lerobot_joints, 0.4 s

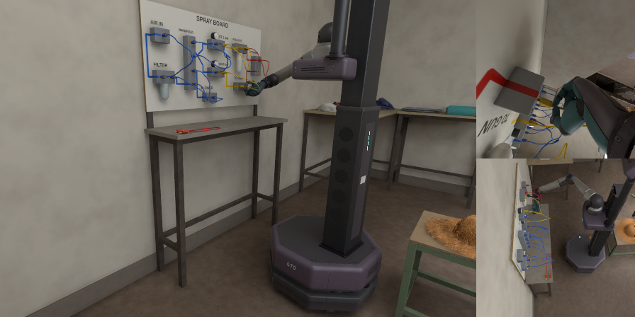R joints 53 95 64 59 -4 75 79, 621 -19 981, 16 94 31, -13 33 -93, 0, tips 15 37 107, 19 51 108, 6 45 63, -10 43 56, -22 42 51. Torso joints 789. Base. Camera -649 1198 996, 71 -66 -25, -68 -74 2
{"j1.pos": 52.7, "j2.pos": 94.8, "j3.pos": 63.7, "j4.pos": 59.1, "j5.pos": -3.8, "j6.pos": 75.1, "j7.pos": 78.9, "grip.pos": 0, "thumb_x.pos": 15.2, "thumb_y.pos": 36.9, "thumb_z.pos": 106.6, "index_x.pos": 19.2, "index_y.pos": 51.1, "index_z.pos": 108.2, "middle_x.pos": 6.4, "middle_y.pos": 44.6, "middle_z.pos": 63.0, "ring_x.pos": -9.8, "ring_y.pos": 42.8, "ring_z.pos": 56.1, "little_x.pos": -21.9, "little_y.pos": 41.9, "little_z.pos": 51.2, "t1.pos": 788.7, "forward.pos": 0.0, "left.pos": 0.0, "turn_left.pos": 0.0}

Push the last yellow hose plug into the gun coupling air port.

{"j1.pos": 51.0, "j2.pos": 93.5, "j3.pos": 62.3, "j4.pos": 57.6, "j5.pos": -1.9, "j6.pos": 73.9, "j7.pos": 85.4, "grip.pos": 0, "thumb_x.pos": 20.3, "thumb_y.pos": 58.9, "thumb_z.pos": 91.6, "index_x.pos": 24.1, "index_y.pos": 31.3, "index_z.pos": 92.2, "middle_x.pos": 6.4, "middle_y.pos": 44.7, "middle_z.pos": 63.4, "ring_x.pos": -9.9, "ring_y.pos": 43.0, "ring_z.pos": 55.7, "little_x.pos": -21.3, "little_y.pos": 41.5, "little_z.pos": 51.6, "t1.pos": 788.6, "forward.pos": 0.1, "left.pos": 0.0, "turn_left.pos": 0.0}
